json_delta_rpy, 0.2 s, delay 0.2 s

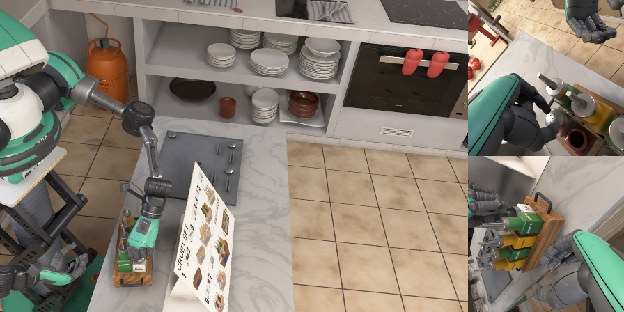R 322 -194 139, -2 100 -7, 68 -4 -74, 30, tips 15 24 125, 21 70 125, 4 69 125, -12 70 122, -28 72 109. L 482 -122 123, 0 1 -100, 3 100 1, 8, tips 16 -30 123, 15 -63 125, 6 -44 68, -10 -40 61, -21 -40 55. Base. Camera 917 -818 1232, -19 73 -66, 94 32 9

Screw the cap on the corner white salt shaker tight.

{"right": {"grip": 0.32}, "left": {"position": {"x": -0.4, "y": -0.1, "z": -0.5}, "rotation": {"roll": 0.2, "pitch": 0.1, "yaw": 20.9}, "grip": 0.14, "middle": {"middle_x": 0.1, "middle_y": 0.1, "middle_z": 1.4}, "ring": {"ring_x": 0.1, "ring_y": -0.1, "ring_z": 1.6}}}
